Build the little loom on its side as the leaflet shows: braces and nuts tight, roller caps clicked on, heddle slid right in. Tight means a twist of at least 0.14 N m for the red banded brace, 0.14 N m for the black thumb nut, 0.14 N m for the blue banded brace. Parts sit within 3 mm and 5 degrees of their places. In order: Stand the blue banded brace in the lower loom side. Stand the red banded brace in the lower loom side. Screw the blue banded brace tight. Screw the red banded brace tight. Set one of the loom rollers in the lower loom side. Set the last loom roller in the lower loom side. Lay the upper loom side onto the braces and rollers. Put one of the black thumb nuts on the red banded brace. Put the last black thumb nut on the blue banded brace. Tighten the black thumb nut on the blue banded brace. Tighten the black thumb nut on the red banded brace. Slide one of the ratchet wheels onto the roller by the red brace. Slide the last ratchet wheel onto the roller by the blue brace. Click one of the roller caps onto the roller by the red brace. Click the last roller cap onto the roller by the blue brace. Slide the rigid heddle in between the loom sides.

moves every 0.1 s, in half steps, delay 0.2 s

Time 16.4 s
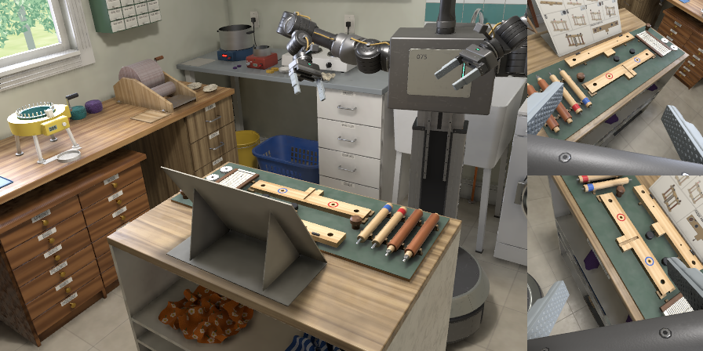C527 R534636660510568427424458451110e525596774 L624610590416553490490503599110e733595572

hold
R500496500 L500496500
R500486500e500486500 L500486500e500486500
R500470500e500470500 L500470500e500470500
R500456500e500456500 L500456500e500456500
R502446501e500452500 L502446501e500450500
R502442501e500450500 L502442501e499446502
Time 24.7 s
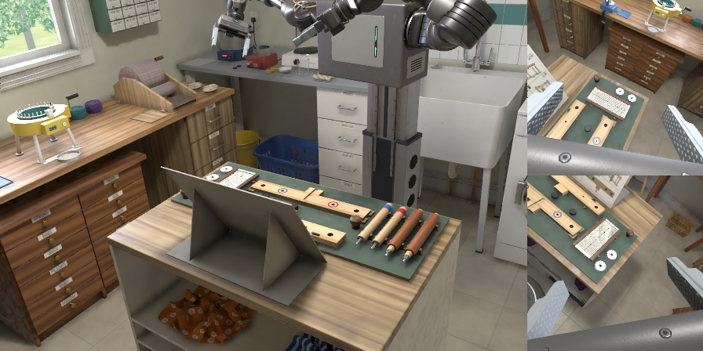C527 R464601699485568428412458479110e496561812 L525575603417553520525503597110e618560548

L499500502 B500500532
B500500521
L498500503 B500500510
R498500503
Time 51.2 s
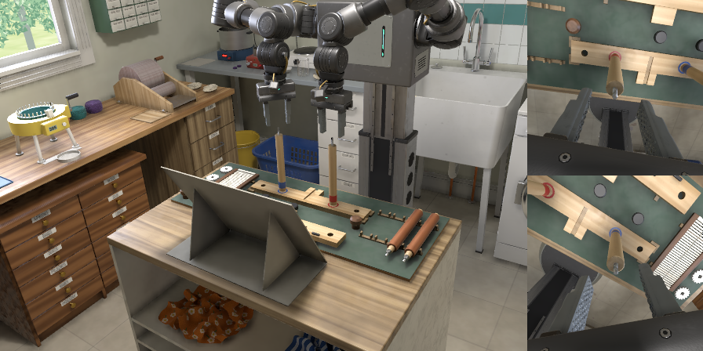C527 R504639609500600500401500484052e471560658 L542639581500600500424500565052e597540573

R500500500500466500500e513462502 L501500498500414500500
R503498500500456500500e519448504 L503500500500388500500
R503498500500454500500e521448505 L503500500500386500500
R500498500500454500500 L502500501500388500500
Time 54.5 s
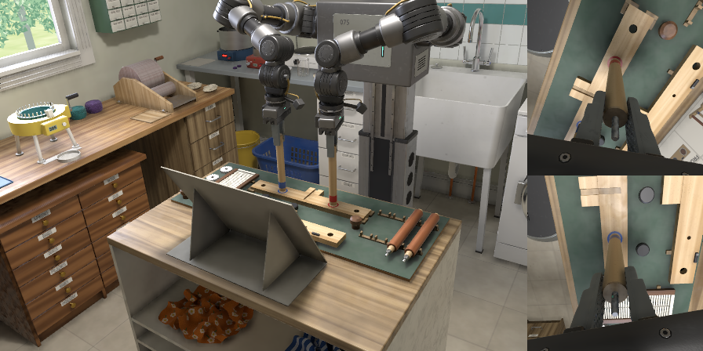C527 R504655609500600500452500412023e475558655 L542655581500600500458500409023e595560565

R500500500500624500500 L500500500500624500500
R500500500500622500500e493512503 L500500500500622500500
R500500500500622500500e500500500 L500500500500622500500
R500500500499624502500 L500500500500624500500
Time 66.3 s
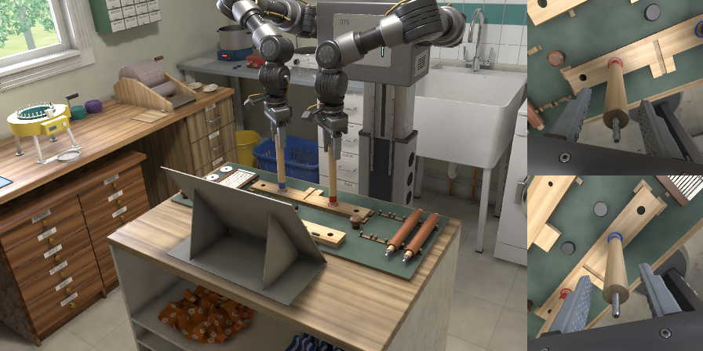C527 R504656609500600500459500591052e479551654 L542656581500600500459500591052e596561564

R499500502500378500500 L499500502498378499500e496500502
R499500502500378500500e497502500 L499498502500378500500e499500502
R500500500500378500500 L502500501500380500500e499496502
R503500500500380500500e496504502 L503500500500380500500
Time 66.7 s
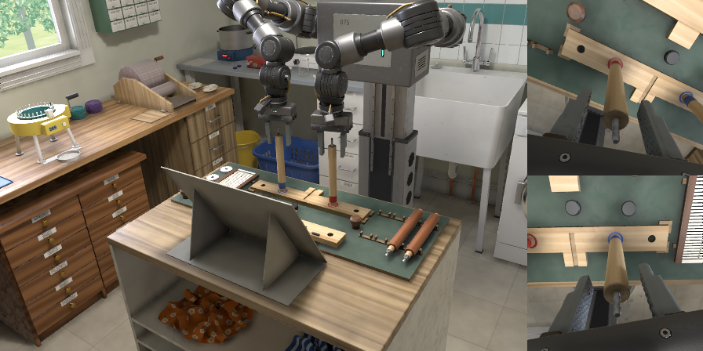C527 R504656609500600500405500531052e479551654 L542656581500600500405500531052e596563564

R501500498500380500500 L500500500500380500500e500500500
R500500500501378498500e496502502 L500502500500378500500e500498500
R497500500500376500500e497502500 L499500502500378500500
R499500502500378500500 L502500501500378500500e501502498
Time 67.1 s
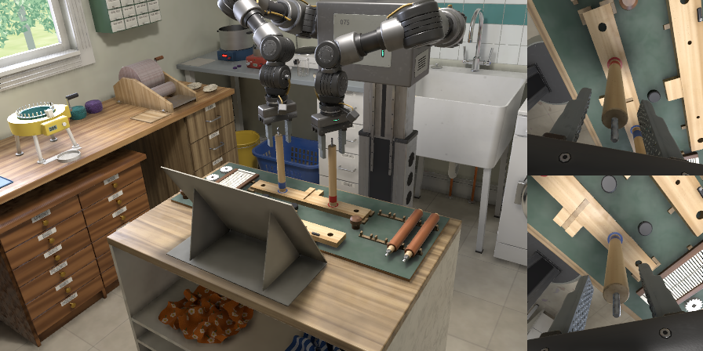C527 R504656609500600500412500452052e479551654 L542656581500600500412500452052e596564563

R500500500500380500500e499500502 L500500500500378500500e500498500
R503498500500380500500 L500498500500378500500
R502500501500378500500 L502500501500378500500e499498502
R500500500500402500500 L500500500500404500500e502492501
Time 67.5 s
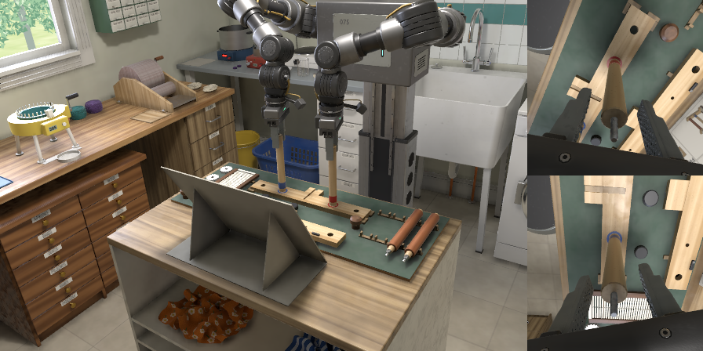C527 R504656609500600500477500403052e480550654 L542656581500600500476500403052e596563563

R499500502500446500500 L500498500500446500500
hold
hold
R500500500500500500460 L500500500500502500460
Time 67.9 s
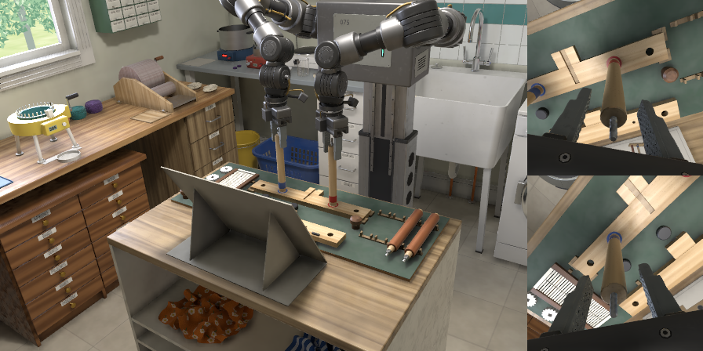C527 R504656609500600500540500408052e481548654 L542656581501600500539500408052e596563564

R501500498500500500460 L500500500500502500460
R501500498500500500460 L500500500500500500460
R500500500500500500465
L500500500500500500463
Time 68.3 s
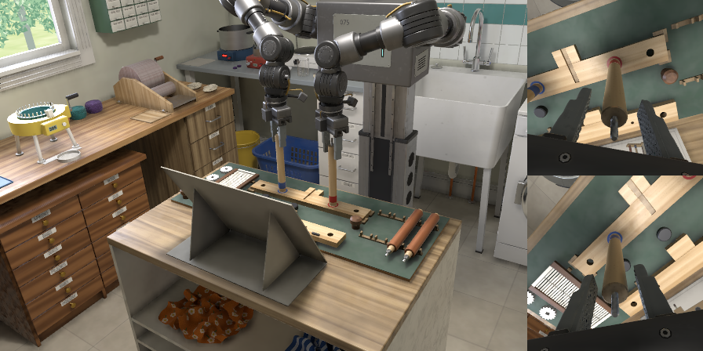C527 R504656609500600500540500409035e481548654 L542656581501600500540500408052e596563564

hold
hold
hold
R500500500500526500500 L500500500500524500500
R500500500500568500500 L500500500500568500500
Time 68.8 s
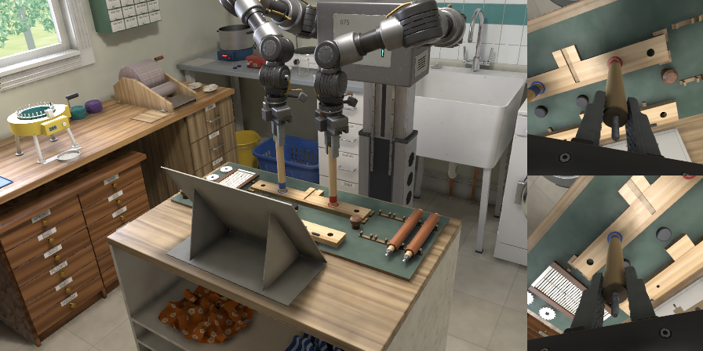C527 R504656609500600500540500409022e481548654 L542656581501600500540500408023e595563564

R500500500500604500500 L500500500500604500500e497478508
R500500500500620500500 L500500500500620500500
R500500500500620500500 L500500500500620500500
R500500500500622500500 L502500501500622500500e495476511
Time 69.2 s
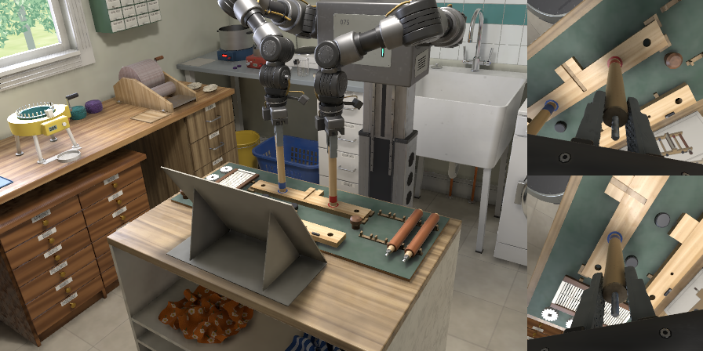C527 R504656609500600500503500400022e480551654 L542656581500600500502500400023e595561565

R500500500500622500500 L500500500500622500500
R500500500498620499500 L500500500500620500500
R500500500498620499500 L500500500500620500500e492476514
R500500500500622500500 L501500498500622500500
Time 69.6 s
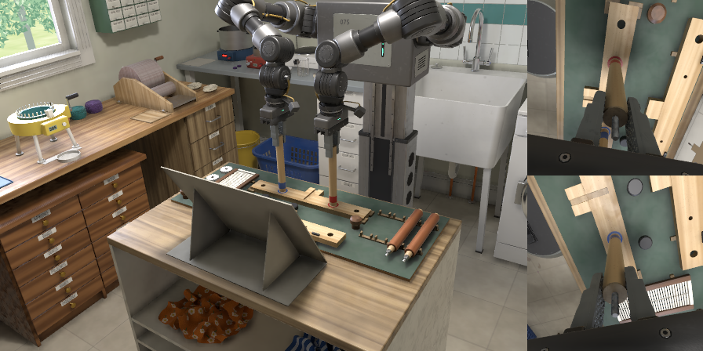C527 R504656609500600500428500430022e476556654 L542656581500600500428500431023e594556567

R500500500500622500500e490518503 L501500498500622500500
R500500500500622500500 L501502498500622500500e497488508
R500500500499622502500 L500502500500622500500
R500500500499624502500 L500502500500624500500e498496503
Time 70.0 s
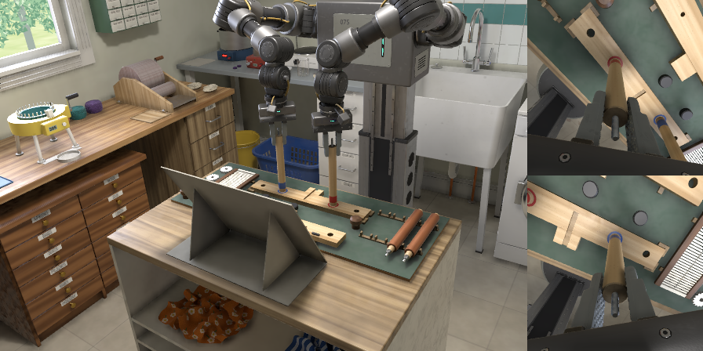C527 R504656609500600501400500505022e474560655 L542656581500600500400500505023e593552569

R500500500499622502500e496506502 L498502499500622500500e502502497
R500500500499620502500e500498500 L498502499500620500500
R500500500499622502500 L498502499500622500500e500506497
R500500500499620502500e503494500 L498502499500620500500
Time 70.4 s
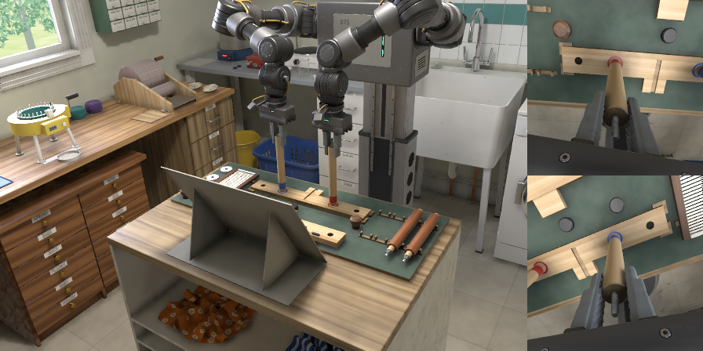C527 R504656609500600500436500577022e472564655 L542656581500600500436500577023e593551570

R500500500500622500500 L498502499500622500500e502506497
R500500500500622500500e504496498 L498502499500622500500
R500500500500622500500e501498498 L498502499500622500500e497504500
R500500500500622500500 L497502500500622500500e498504499
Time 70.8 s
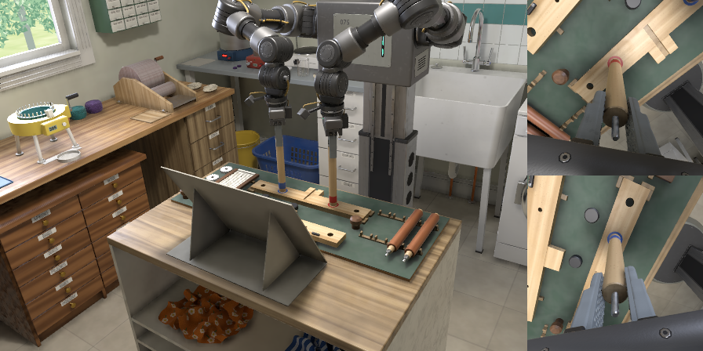C527 R504656609500600500512500599022e472563655 L542656581500600500513500599023e592551570

R500500500500622500500e500500500 L500502500500622500500
R500500500500622500500e501498498 L499502502500622500500e500504500
R500500500500622500500 L499502502500622500500
R500500500500622500500e498508499 L500502500500622500500
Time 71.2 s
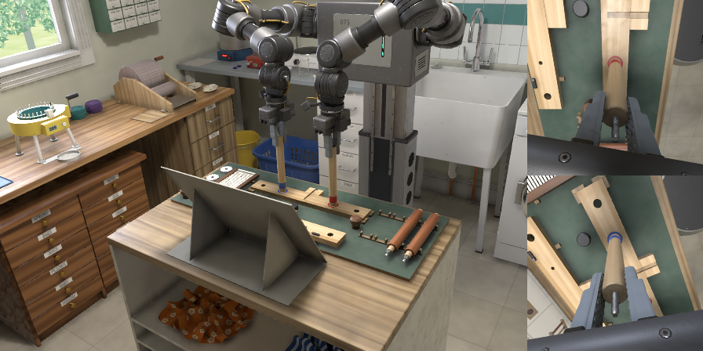C527 R504656609500600500581500558022e472564656 L542656581500600500582500558023e592550570

R500500500500598500500e504494498 L500502500500598500500
R500500500500552500500 L500502500500552500500
hold
L500502500500502500500
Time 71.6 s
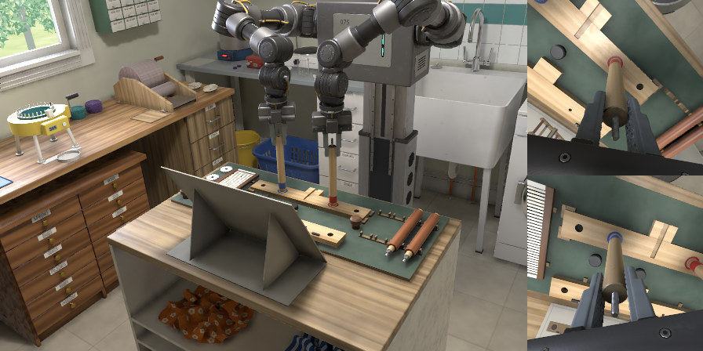C527 R504656609500600500599500484022e472564656 L542656581500600500599500484023e592549571

hold
R500500500500500500530 L500502500500500500529
hold
hold
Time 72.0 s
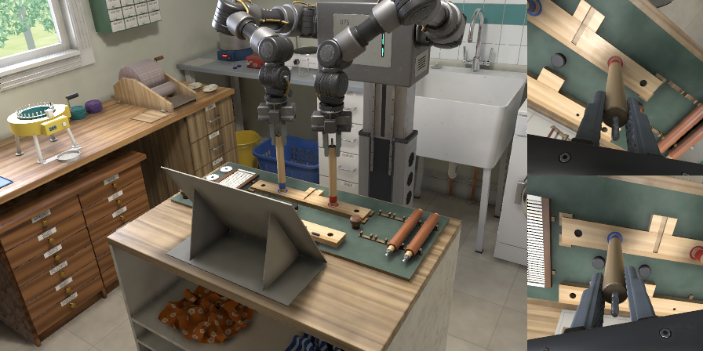C527 R504656609500600500597500477022e472563656 L542656581500600500597500476023e591548572

hold
hold
hold
R500500500500492500500 L499498502500492500500
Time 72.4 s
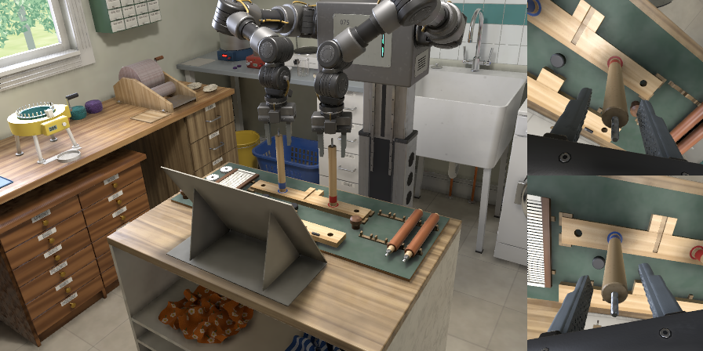C527 R504656609500600500597500477052e472563655 L542657581500600500597500476052e591549572

R500500500500454500500 L499498502500454500500
R500500500500412500500 L500500500500410500500
R500500500500384500500e511474498 L501500498500384500500
R500498500500380500500 L501500498500380500500
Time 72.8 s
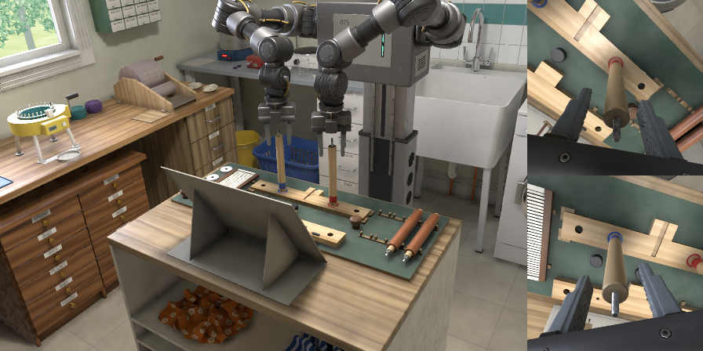C527 R504656609500600500600500495052e472563655 L542656581500600500600500495052e592549571

R502498501500378500500 L502500501500378500500
R502498501500378500500 L502500501500376500500
R500500500500380500500e515474496 L500500500500378500500
R498500499500380500500 L500500500500380500500
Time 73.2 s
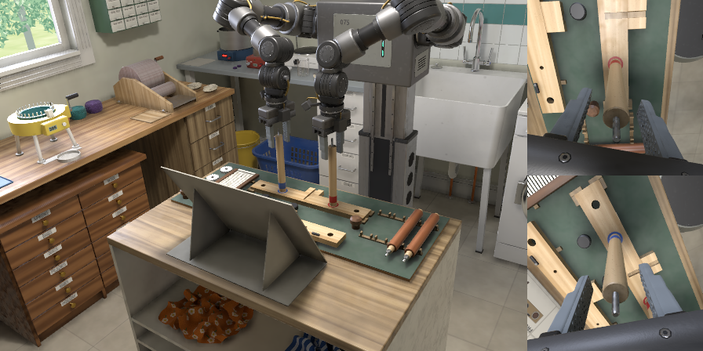C527 R504656609500600500572500570052e474558655 L542656581500600500572500569052e593554568

R500500500500378500500 L500500500498378499500
R502500501500378500500e517476497 L500500500498378499500e503518492
R500498500500378500500 L500500500500378500500
R499498502500378500500e506492499 L502500501500380500500
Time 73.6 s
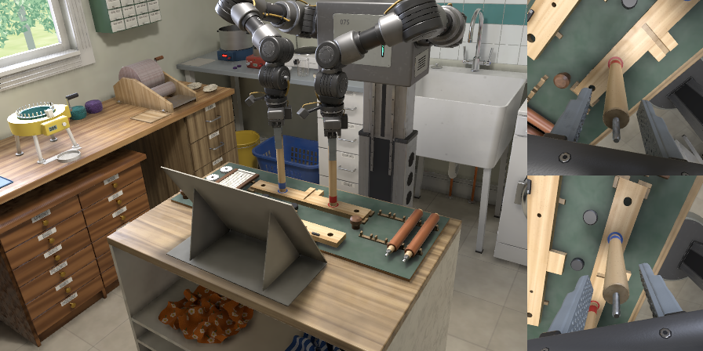C527 R504656609500600500498500600052e477554654 L542656581500600500498500600052e595559565

R500500500500378500500 L502500501500378500500
R500502500500378500500e496504502 L500500500500378500500e501514496
R500500500500378500500 L499500502500378500500e500500500
R500500500500378500500e496502502 L500500500500380500500
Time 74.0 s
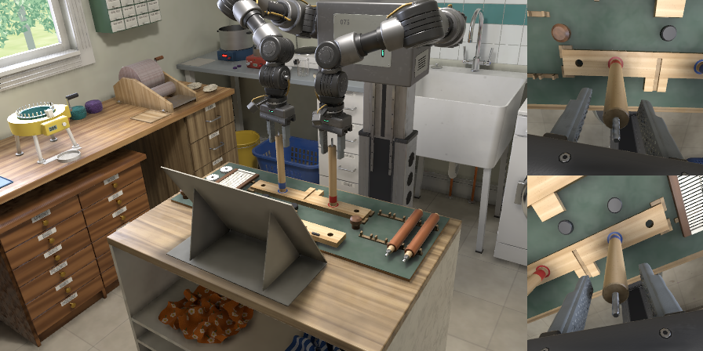C527 R504656609500600501425500566052e479551654 L542656581500600500425500566052e596563564

R500498500500378500500 L502500501500378500500e499496502
R502500501500378500500e499500502 L502500501500378500500e499496502
R500498500500378500500e496502502 L500498500500378500500
R502500501501380498500 L500500500500378500500e499496502
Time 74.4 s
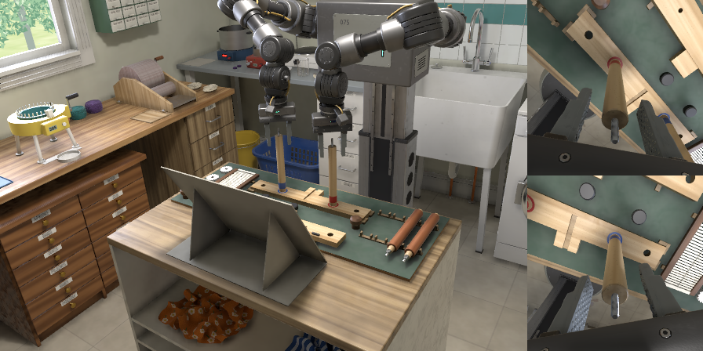C527 R504656609500600500401500490052e479551654 L542656581500600500400500490052e596564563

R500500500501380498500e497502500 L500502500500380500500
R500500500500378500500 L500500500500378500500e500500500
R500500500498380499500e493506503 L500500503500380500500e499498502
R500500500500378500500 L500498500500378500500
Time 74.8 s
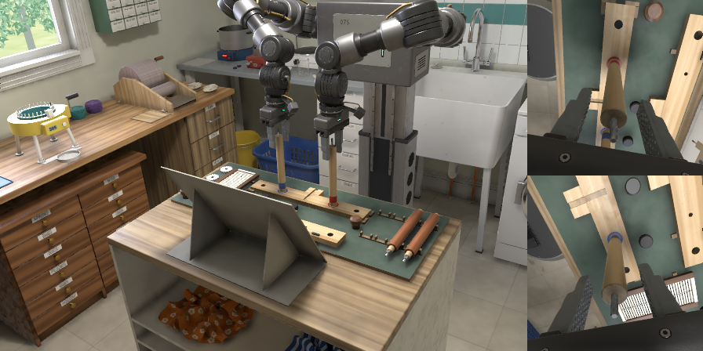C527 R504656609500600501440500420052e480551654 L542656581500600500439500420052e596563564

R499500502500378500500 L500498500500378500500e501504498
R500500500500384500500 L500500500500384500500e500500500
R500500500500422500500 L500500500500424500500
L502500501500466500500
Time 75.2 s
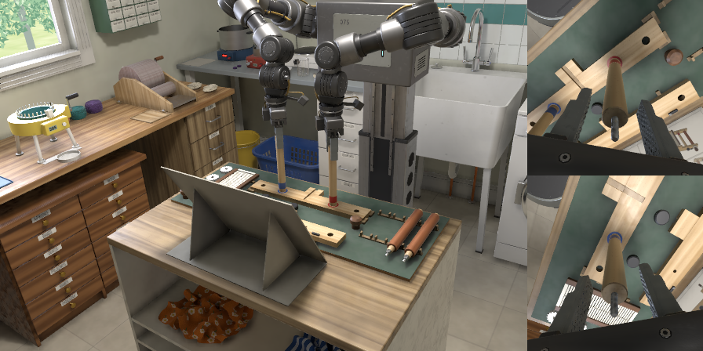C527 R504656609500600500517500402052e480550654 L542656581500600500517500401052e596564563

hold
R500500500500500500460 L500500500500500500460
R500500500500500500460 L500500500500502500460
R502500501500500500460 L500500500500500500460
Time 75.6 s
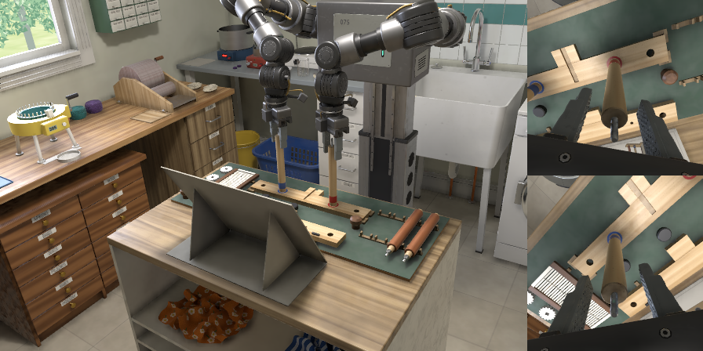C527 R504656609500600500540500409052e482548654 L542656581500600500541499409052e596564563

R502498501500500500460 L500500500500500500500
R502498501500500500469 L500500500500500500464
hold
R500498500500508500500 L500500500500508500500
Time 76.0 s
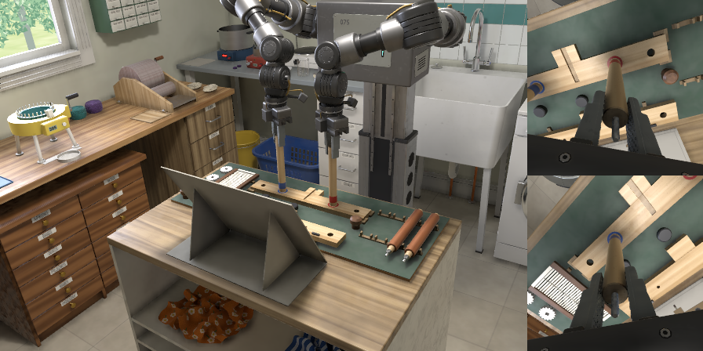C527 R504656609500600500541500409023e482548654 L542656581500600500540500408023e596564563

R500498500500546500500 L500500500500546500500e499484504
R500498500500590500500 L500500500500590500500
R500500500500618500500 L502500501500616500500
R500500500500622500500 L500500500500622500500e495476511
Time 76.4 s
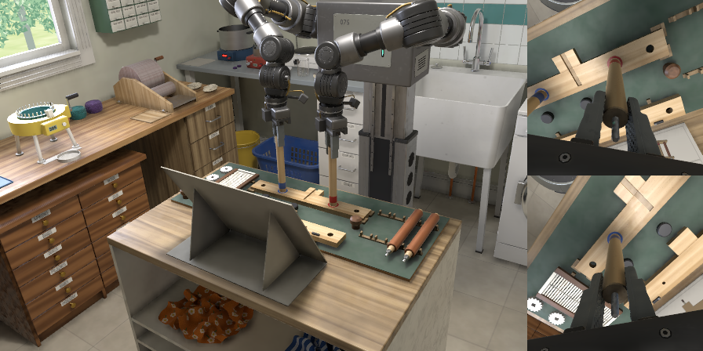C527 R504656609500600500523500403023e481549654 L542656581500600500522500402023e595563564

R500500500500622500500 L500500500500622500500
R500500500500622500500 L500500500500622500500
R500500500500622500500 L500500500500622500500e493476513
R500500500500624500500 L501500498500624500500
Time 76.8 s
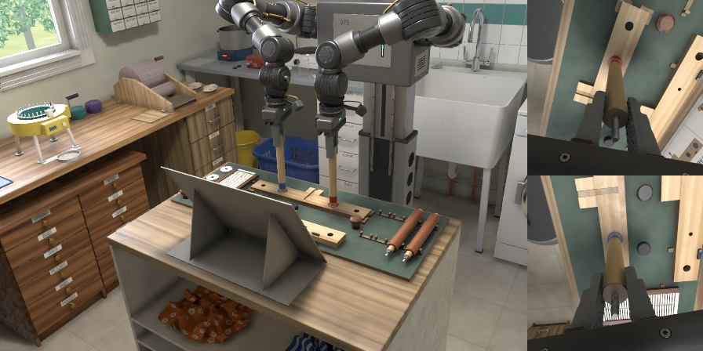C527 R504656609500600500444500417023e478554654 L542656581500600500444500417023e595558566

R500500500500624500500 L500500500498624499500
R500500500499624502500 L500500500497624500500e490474517
R500500500499622502500 L501500498497624500500
R500500500499624502500e490518503 L501500498500624500500e495490506
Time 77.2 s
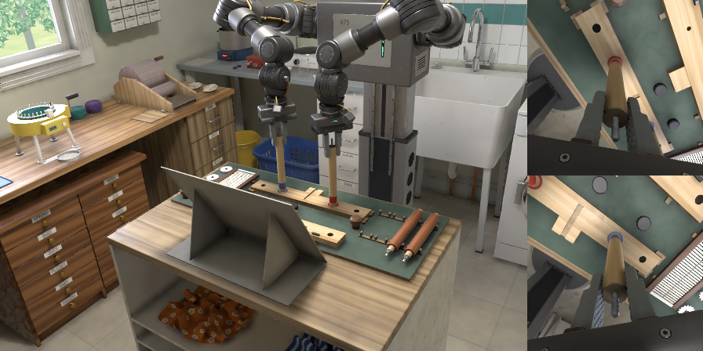C527 R504656609500600501401500486023e474559655 L542656581500600500401500486023e593554568

R500500500500622500500 L500500497498622499500
R500500500500624500500e497504500 L500500497500624500500e498504499
R500500500499624502500e500498500 L501500498499622502500
R500500500499624502500 L500500500499622502500e501502498
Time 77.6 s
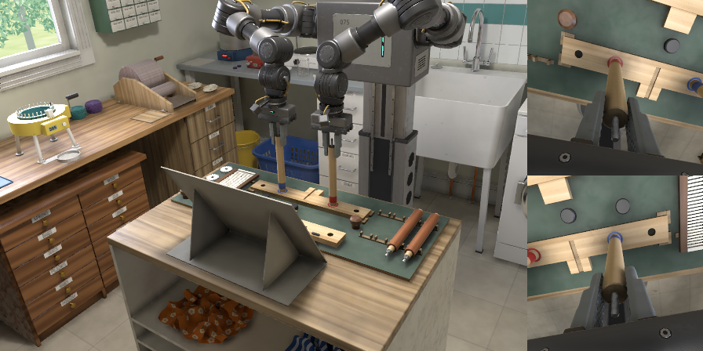C527 R504656609500600500423500564023e472563655 L542656581500600501424500565023e592551570

R500500500499624502500e501498498 L498500499499624502500e500502500
R500500500500624500500 L498500499500624500500e502506497
R500500500500624500500e500500500 L498500499500624500500e501502498
R500500500500624500500e500498500 L500500500500626500500
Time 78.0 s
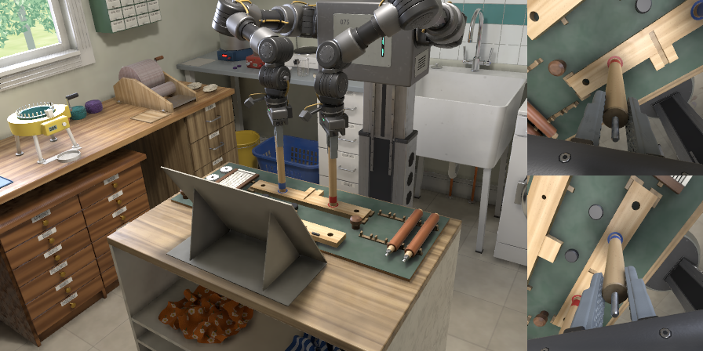C527 R504656609500600500496500600023e472564655 L542657581500600500496500600023e592551570

R500500500500626500500 L501500498500626500500e501500498
R500500500500620500500e500502500 L500500500500620500500
R500500500498580499500 L500500500499578502500
R500500500500536500500 L500500500500538500500
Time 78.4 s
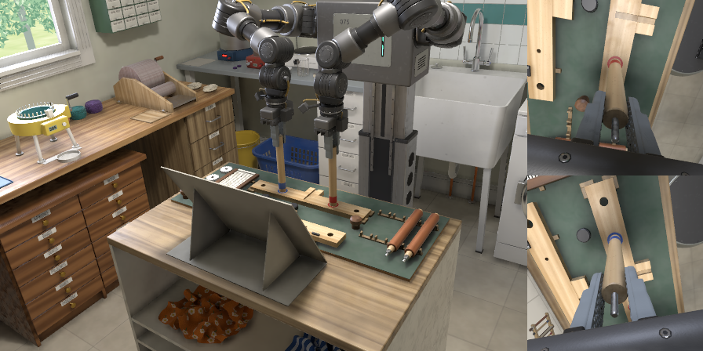C527 R504656609500600500570500571023e472564655 L542657581500600500571500571022e592551570

hold
R500500500500502500500
hold
R500500500500502500529 L500500500500502500529
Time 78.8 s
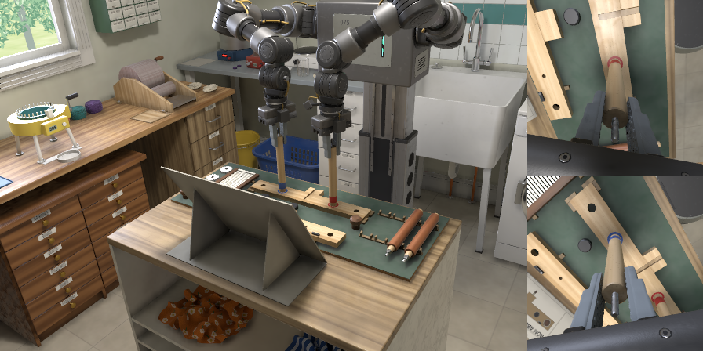C527 R504656609500600500586500552023e472564655 L542657581500600500586500551023e592550570

hold
hold
hold
hold
hold
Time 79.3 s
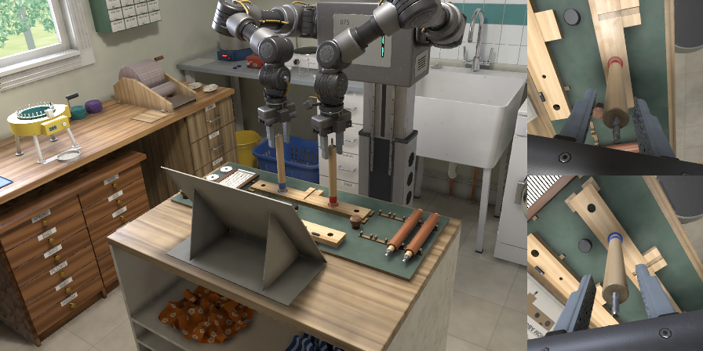C527 R504657609500600500586500551051e472564655 L542657581500600500586500551048e592550570

R500500500500476500500 L500500500500476500500
R500500500500434500500e506484499 L500500500500432500500
R500500500500398500500 L500500500500396500500
R500498500500384500500 L502500501500382500500
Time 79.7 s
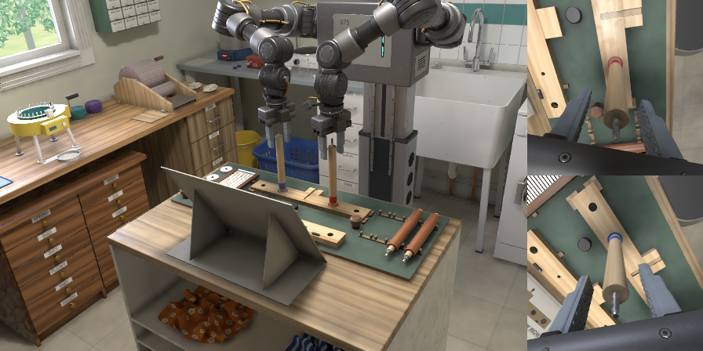C527 R504657609500600500580500559052e472564655 L542657581500600500581500559052e592551570

R502498501500384500500e511476498 L502500501500382500500
R502498501500382500500 L500500500500382500500
R502492501500404500500 L500492500500402500500
R500480500500444500500 L500480500498442499500
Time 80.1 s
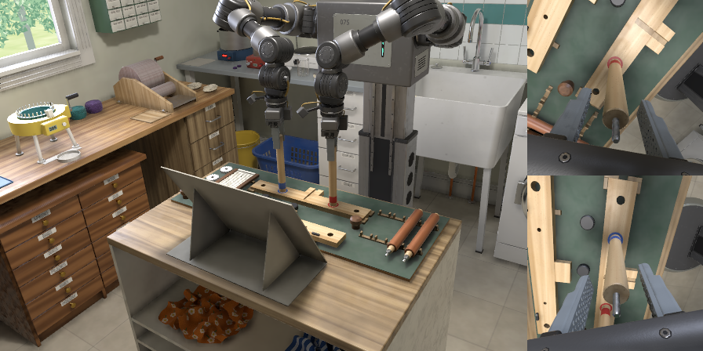C527 R504657609500600500516500599052e474560655 L542657581500600500515500599052e594555567

R499458502500470500500 L500458500498470499500
R499430502500474500500e508444520 L502434501500476500500
R494420505497470500528e507434527 L511432495499472502488
R490432510493466503500e497442535 L526454484500472500500
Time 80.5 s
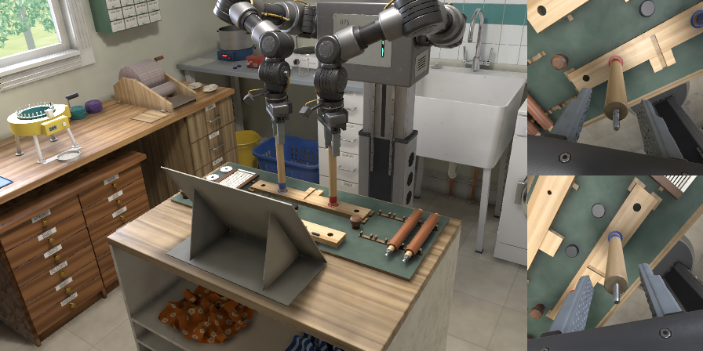C527 R504651609500600500477500597052e475555656 L542651581500600500476500597052e595556566

R481456516489466505500 L544496470500472500500
R473480520485464507500 L558536453500474500500
R464494523484464508500 L567564445500474500500e558538461
R464500523483464510500 L571570443501476498500
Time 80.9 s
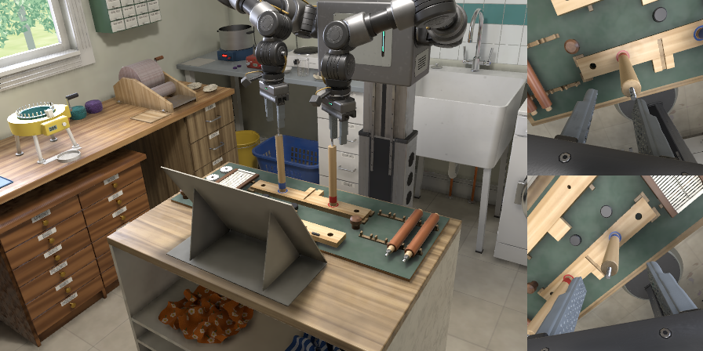C527 R501639611498600495456504589076e475544662 L548645577500600500457500590040e602550565

R466502527481464509500 L574572445500476500500
R468504527481464509500 L576572446500476500500
R468510527481464509500 L576572446500474500500
R471514523481464509500 L575572443500474500500
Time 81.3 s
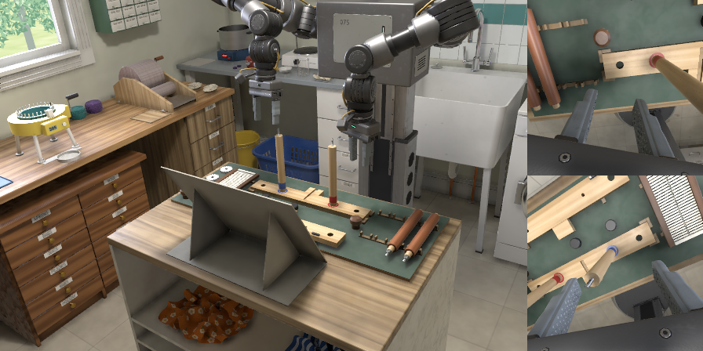C527 R494639616495598482434511575080e468542672 L562659566500600500443500582040e613559557

R471520523483464507500 L573572444500476500500
R472520522483466507500 L573572444498476499500e562544483
R471522523481466509500 L570570447498476499500e562552486
R472522524481464509500 L569566449499476502500e567560489
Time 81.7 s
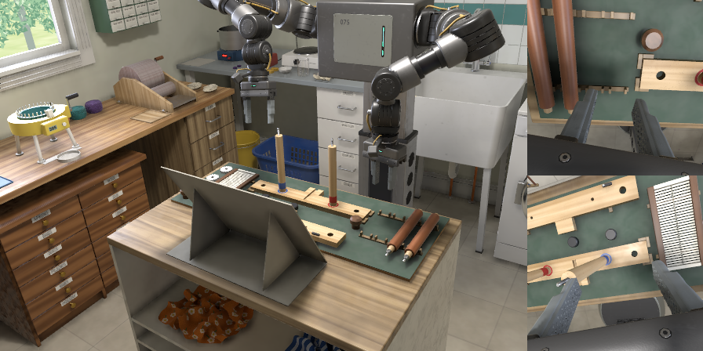C527 R488642620496595469418514555080e459546683 L577673555500600501430500571040e627570552

R472524524481464509500 L559556456499480502500
R474522523481464509500 L543540467500486500500
R474522523481464509500 L523522482500492500500
R472522524481464509500e467568590 L510510493
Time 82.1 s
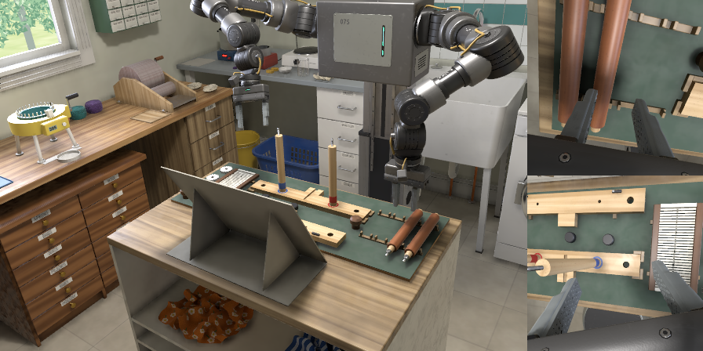C527 R483647625499590456406515531080e450554696 L589685545500600500420500560040e639580549

R472522524481464509500e473570592
R474522526481464509500
R475522524481462509500
R476520522481462509500
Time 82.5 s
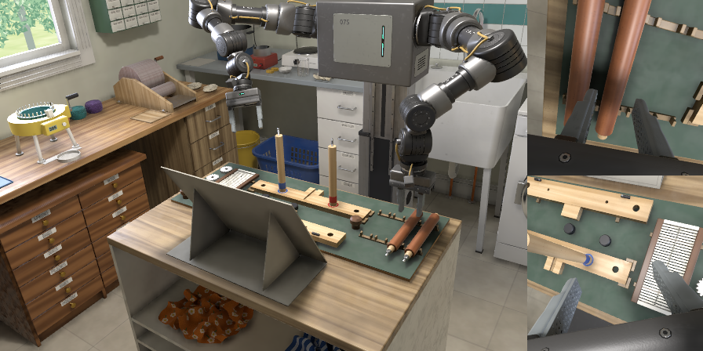C527 R478651629506584446401511506080e444566713 L591687544500600500418500558040e641582549

R476520522481464509500
R476520522483466507500
R479518522485472507500
R487512515489480505500
